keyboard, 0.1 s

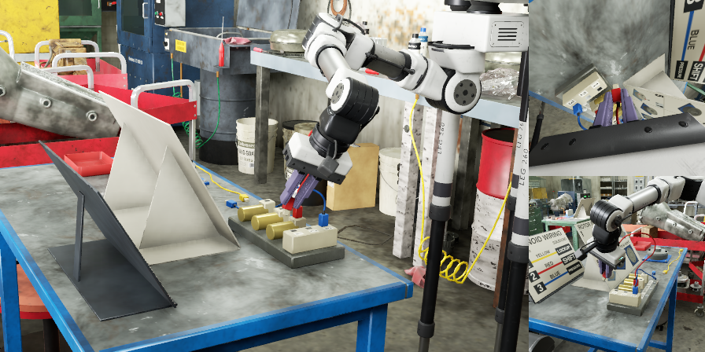R 61 390 1253, -43 86 26, -89 -36 -28, 15. Base. Camera 527, 1 27 96, 100 -3 0

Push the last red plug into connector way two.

> d11 f5 w12 i5 q3 l4 x7
